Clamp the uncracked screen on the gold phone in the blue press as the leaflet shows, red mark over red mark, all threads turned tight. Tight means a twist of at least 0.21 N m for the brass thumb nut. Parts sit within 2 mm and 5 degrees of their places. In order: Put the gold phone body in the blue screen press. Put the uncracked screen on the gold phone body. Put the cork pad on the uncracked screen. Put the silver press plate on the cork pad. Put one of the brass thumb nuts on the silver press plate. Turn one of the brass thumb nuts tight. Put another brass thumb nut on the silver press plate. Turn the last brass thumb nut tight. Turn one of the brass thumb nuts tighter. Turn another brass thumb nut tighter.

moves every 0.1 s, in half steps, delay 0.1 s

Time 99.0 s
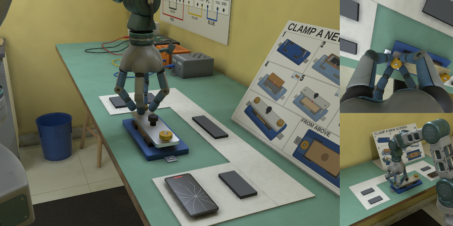C522 R483579461500600500506500400030t500475657i525500657m500525657r475500657e432481432

R506502502500376500500t500499501
R506502502500376500500
R501502503499376502500i501500500
R504502502499376502500
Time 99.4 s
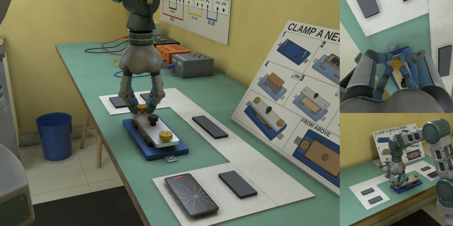C522 R483579461500600500582500443033t500474657i526500657m500526657r474500657e432480432

R504504502500376500500m500501501
R503504503500376500500r499500501
R503502503498376499500
R504502502498376499500
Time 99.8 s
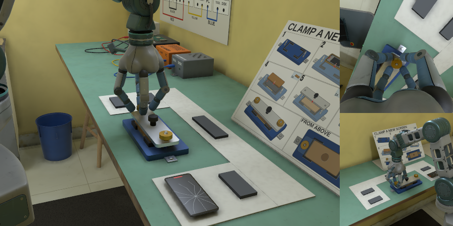C522 R483579461500600500596500528034t500474658i526500657m500527658r474500657e433479432

R504502502499378502500
R501504503499378502500e475488483
R503504503499376502500
R501502503500376500500
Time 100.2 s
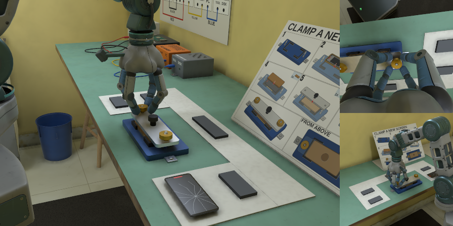C522 R483579461500600500538500592034t500474658i527500657m500527658r473500658e434479431

R504502502500376500500
R506502502500376500500
R503502503500376500500
R503502503500376500500
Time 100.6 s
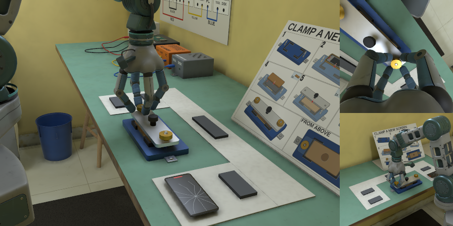C522 R483579461500600500451500587034t500474658i527500657m500527658r473500658e435478431

R504504502500376500500
R504502502498378499500e472488478
R502502501498378499500
R501502503500384500500
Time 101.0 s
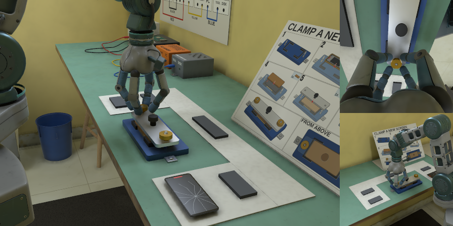C522 R483579461500600500401500517034t500474658i527500657m500527658r473500658e436477430

R503504503500426500500
R506504502500472500500
R501502503
R501502503499500502500
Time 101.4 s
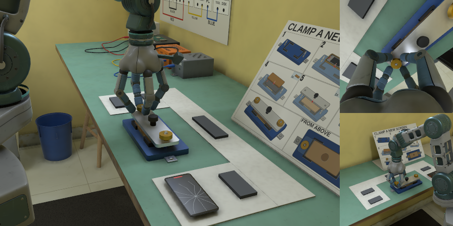C522 R483579461501600500407501463034t500474658i527500657m500527658r473500658e437477429

hold
hold
R504502502500502500500t500505500i496500501m500494500r506500500
hold
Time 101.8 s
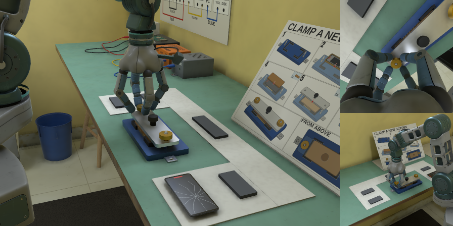C522 R482579461500600499407500463034t500474658i527500657m500527658r473500658e437477429

R503502503500502500500t500505500i495500500m500494500r506500500
R503502503500510500500t500500499i494500500m500494500r501500500
R503502503500552500500t500500499i494500499m500499499r501500499
R504504502500596500500t500505498i495500498m500495497r506500497
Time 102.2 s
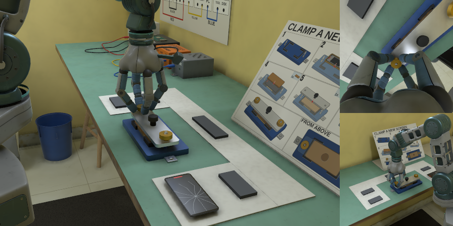C522 R483579461500600500406500466025t500477658i522500658m500521658r478500658e437477429

R503504503500618500500t500509497i491500495m500489494r513500494
R503502503500624500500t500512495i486500492m500483492r518500492
R503502503500624500500i485500492e460494488
R504502502500624500500
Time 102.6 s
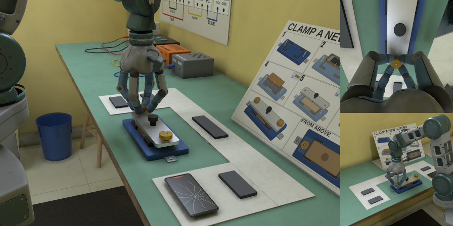C522 R483579461500600500409500541023t500479657i520500657m500521657r479500658e436477430

R504502502500624500500t500510496i486500493
R504502502500624500500
R504502502500624500500
R504502502500624500500
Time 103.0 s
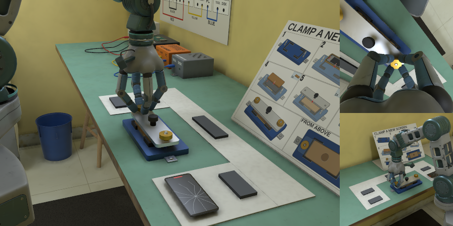C522 R483579461500600500475500597022t500479657i520500657m500520657r479500658e434478431

R504502502500624500500
R504502502500624500500
R502502501500624500500
R502502501500624500500
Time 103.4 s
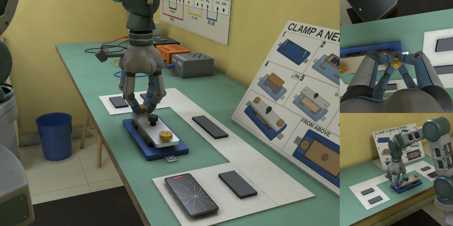C522 R483580461501600500560500580022t500479657i520500657m500520657r479500658e434479432

R502502501500624500500
R502502501502624501500
R502502501502624501500e466494484
R502502501500624500500
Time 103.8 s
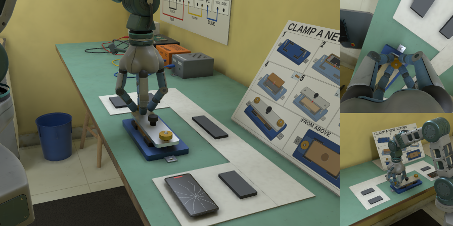C522 R483580461501600500600499504022t500479657i520500657m500521658r479500658e433480432

R502502501500624500500
R502502501500624500500
R502502501500624500500
R501502503500624500500
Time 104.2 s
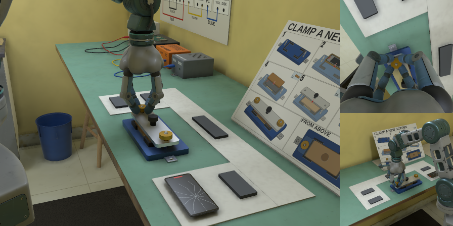C522 R483580461500600500565500424022t500479657i520500657m500520657r479500658e432481432

R501502503500624500500
R501502503500624500500m499484492
R501502503500624500500
R501502503500614500500m499484492
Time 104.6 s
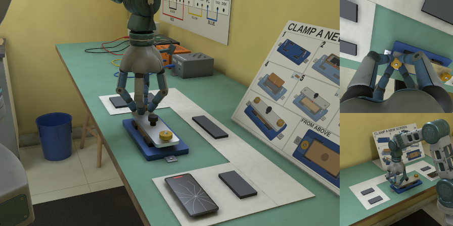C522 R483580461500600500482500402022t500479657i520500657m500520657r479500658e432481433

R501502503500574500500m499484492
Rm499484492
Rm499484492
Rm499484492
